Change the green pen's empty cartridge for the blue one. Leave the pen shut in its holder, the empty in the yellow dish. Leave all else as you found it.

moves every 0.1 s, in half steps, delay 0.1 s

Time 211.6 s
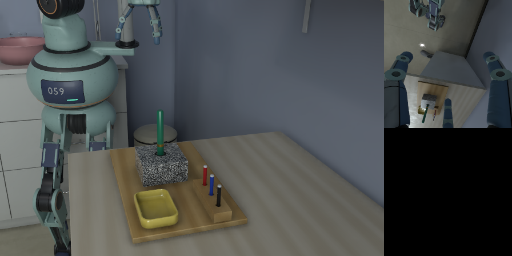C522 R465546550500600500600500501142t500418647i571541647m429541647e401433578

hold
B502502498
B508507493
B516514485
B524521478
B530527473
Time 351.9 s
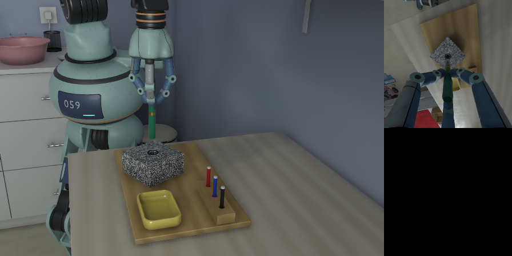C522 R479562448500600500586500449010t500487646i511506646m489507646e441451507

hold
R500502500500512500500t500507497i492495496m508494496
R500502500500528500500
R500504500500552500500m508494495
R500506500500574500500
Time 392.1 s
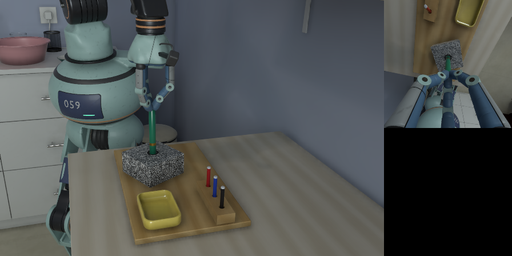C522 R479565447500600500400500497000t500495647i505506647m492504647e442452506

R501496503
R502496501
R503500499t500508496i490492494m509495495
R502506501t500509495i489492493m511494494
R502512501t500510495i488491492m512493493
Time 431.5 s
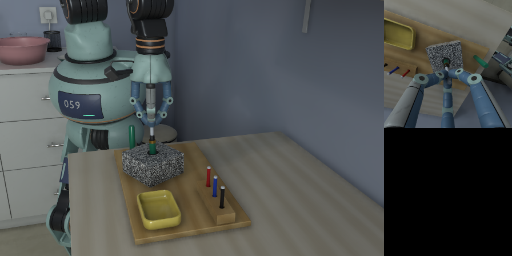C522 R479574448500600500492500600002t500492646i508505646m492504646e444455503

R509500486
R516500497i484492490
R515498510
R503498516
R490498515
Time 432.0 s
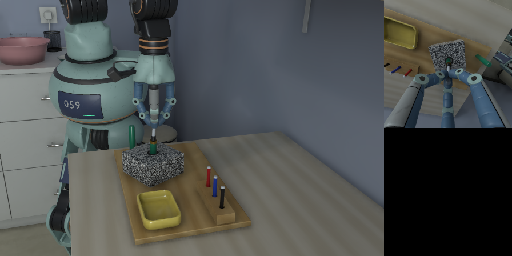C522 R481574448500600500492500600002t500492646i508505646m492505647e445456502

R484498503t500509495i487493492m514493491
R485500490t500507496i489495494m512494493
R497500484t500509495i487494492m514493491
R509500486
R516500497
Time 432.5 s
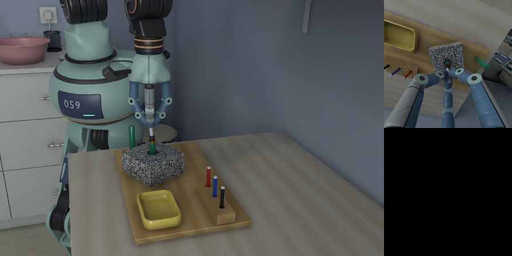C522 R479574447500600500492500600002t500492646i508505646m492505646e444455502

R514498509i486493491
R503498516
R490498515t500510494i485493490m515492490
R486498503t500511494m516492490
R488498491
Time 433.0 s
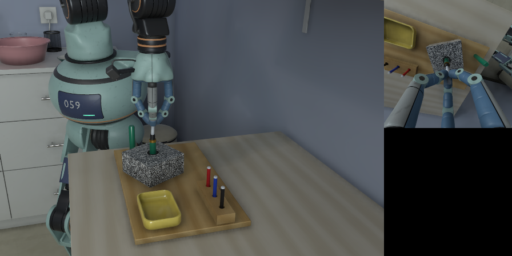C522 R479574449500600500492500600002t500492646i508505646m492505646e444455503

R497498490i484492490m517491489
R506496496
R506496500
hold
hold
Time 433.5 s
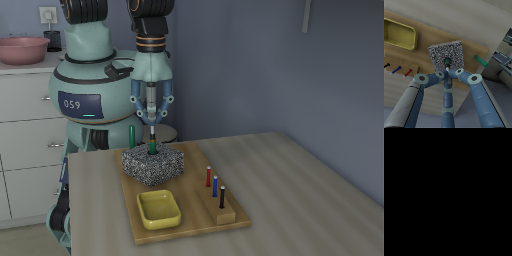C522 R479573448500600500492500600002t500492646i508505646m492505646e444455503

R501498503498500499500
R502494505496500500500
R502490507496500500500
R502490507496500500500
R502492505496500500500
R502492505496500500500
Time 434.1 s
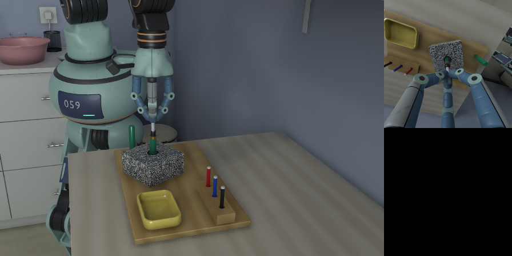C522 R480572449500600497492503600002t500492646i508505646m492505646e444453505

hold
hold
hold
hold
hold
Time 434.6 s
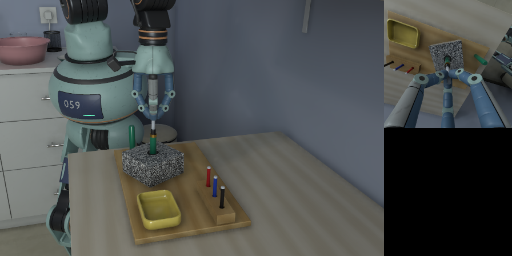C522 R480571449500600495492505600002t500492646i508505646m492505646e443452506

hold
R501500503498500499500
R500500504
R500500506498500499500
R500500506496500499500
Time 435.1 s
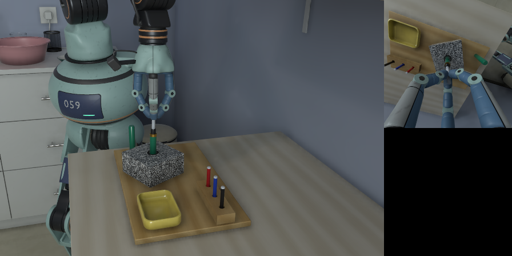C522 R480571450500600494492506600002t500492646i508505646m492505646e443452507

hold
hold
hold
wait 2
R501500503499500502500
R500500504497500501500
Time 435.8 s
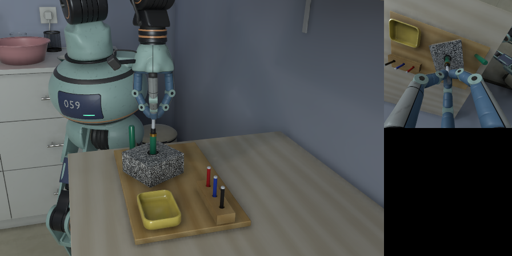C522 R480571450501600492492508599002t500492646i508505646m492504646e443451508

R500500506
R499500508498500499500
R500500506498500499500
hold
Ri484492490m517493490
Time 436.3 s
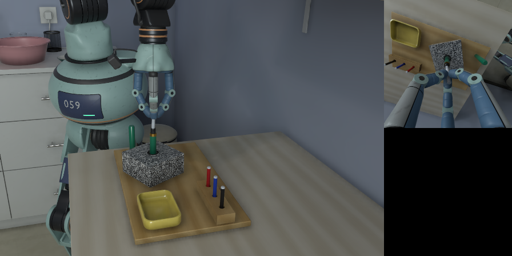C522 R480571451500599490492510599002t500492646i508505646m492504646e443450509

hold
hold
R500498504
R500496504
R499494504
R499494504
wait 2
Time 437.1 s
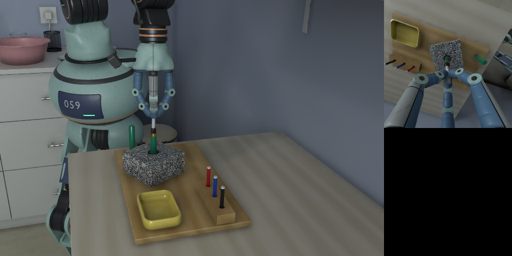C522 R480570451500599490492510599002t500492646i508505646m492504646e443450509

hold
hold
hold
R500492504
R500490504
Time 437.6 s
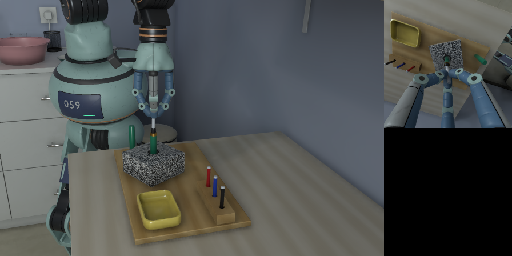C522 R480570451500599490492510599002t500492646i508505646m492504646e443450509

hold
hold
hold
hold
Rm517491488
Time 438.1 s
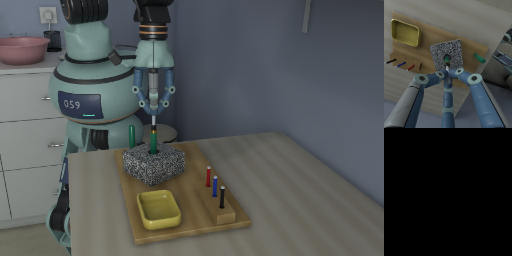C522 R480569452500599490492510599002t500492646i508505646m492505647e442449510

hold
hold
hold
R500502496502500501500
R501504492
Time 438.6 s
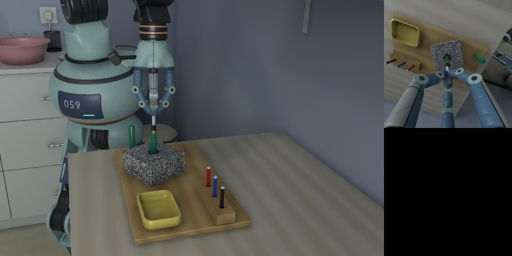C522 R480569452500599490492510599002t500492646i508505646m492504646e442449510

R501506492502500501500
R500506494
R500506496
R499504497
R500502500
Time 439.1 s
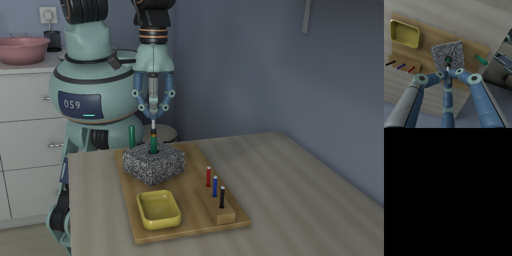C522 R480571450500600491492509599001t500492646i508505646m492504646e443451508

R500500504498500499500
R501500509
R499500508498500499500
R500498504
hold
